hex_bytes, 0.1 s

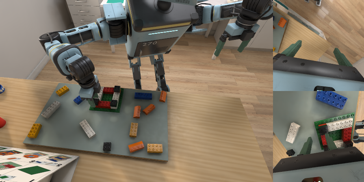R -205 586 421, 0 100 0, 10 0 100, 44. L 412 403 559, 0 100 0, 97 0 24, 110. Base. Camera 683, 0 77 63, 100 0 0

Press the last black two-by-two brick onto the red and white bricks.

7877067FE80B8087EC989800800800800800800000800800800
